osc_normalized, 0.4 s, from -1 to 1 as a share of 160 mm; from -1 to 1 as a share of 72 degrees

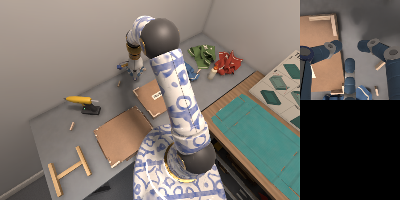R 552 179 113, -2 7 -100, 100 -6 -2, 28, tips 0 -22 146, 19 11 147, -19 11 147. Base. Head -6 60. Camera 6 145 765, 49 -5 -87, -10 -100 0

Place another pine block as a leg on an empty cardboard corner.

[0.647, -0.278, -0.175, 0.045, -0.060, -0.050, 0.60, 0.000, 0.000, 0.000, 0.000, 0.000, 0.000, 0.000, 0.000, 0.000, 0.000, 0.000, 0.000, 0.000, 0.000]
